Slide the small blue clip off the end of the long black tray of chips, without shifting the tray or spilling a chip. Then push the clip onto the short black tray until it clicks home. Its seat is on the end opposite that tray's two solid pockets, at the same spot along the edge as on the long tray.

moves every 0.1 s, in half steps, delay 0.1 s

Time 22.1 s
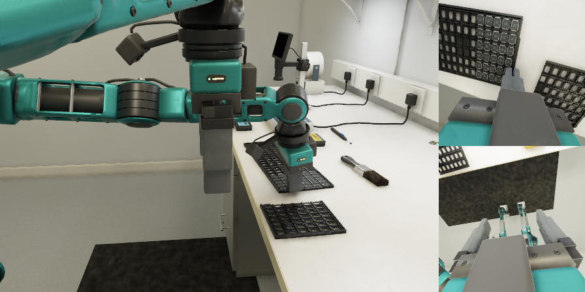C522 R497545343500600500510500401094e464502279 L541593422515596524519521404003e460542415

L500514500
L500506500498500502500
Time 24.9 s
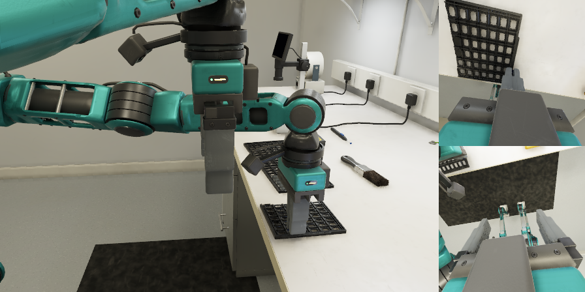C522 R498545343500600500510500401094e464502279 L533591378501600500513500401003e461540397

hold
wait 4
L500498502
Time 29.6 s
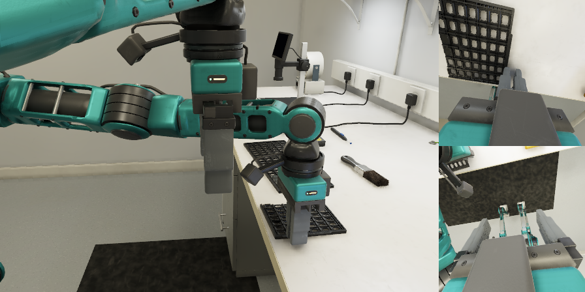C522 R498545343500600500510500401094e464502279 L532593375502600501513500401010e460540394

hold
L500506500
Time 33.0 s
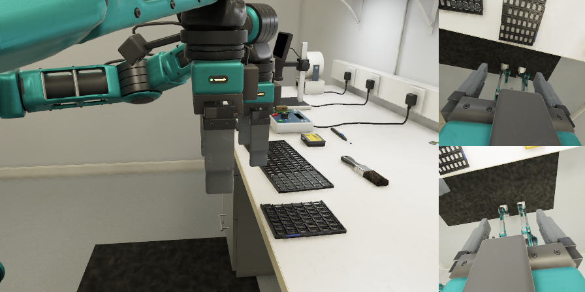C522 R498545343500600500510500401094e464502279 L513559392501600500513500401094e456533430

done
